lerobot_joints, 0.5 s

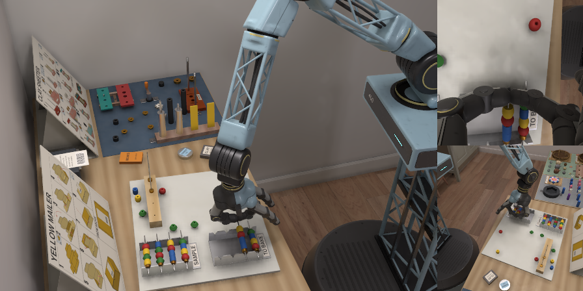R joints -1 51 25 108 -41 44 -127, 615 166 64, -13 -19 -97, -99 0 13, 0, tips 0 -11 157, 30 102 172, 0 7 160, -30 103 173. Torso joints 585. Camera 841 1237 1228, -12 -76 -63, -99 16 0
{"j1.pos": -0.5, "j2.pos": 50.7, "j3.pos": 25.5, "j4.pos": 107.7, "j5.pos": -41.1, "j6.pos": 44.1, "j7.pos": -126.8, "grip.pos": 0, "thumb_x.pos": 0.0, "thumb_y.pos": -10.9, "thumb_z.pos": 157.4, "index_x.pos": 30.3, "index_y.pos": 102.3, "index_z.pos": 172.1, "middle_x.pos": 0.0, "middle_y.pos": 6.8, "middle_z.pos": 159.7, "ring_x.pos": -30.3, "ring_y.pos": 102.8, "ring_z.pos": 172.7, "t1.pos": 585.1}

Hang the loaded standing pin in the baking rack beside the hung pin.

{"j1.pos": 5.8, "j2.pos": 52.5, "j3.pos": 28.8, "j4.pos": 109.0, "j5.pos": -39.8, "j6.pos": 38.4, "j7.pos": -132.0, "grip.pos": 0, "thumb_x.pos": 0.0, "thumb_y.pos": -8.6, "thumb_z.pos": 156.0, "index_x.pos": 30.3, "index_y.pos": 102.0, "index_z.pos": 172.3, "middle_x.pos": 0.0, "middle_y.pos": 2.6, "middle_z.pos": 157.1, "ring_x.pos": -30.3, "ring_y.pos": 102.1, "ring_z.pos": 172.5, "t1.pos": 585.1}
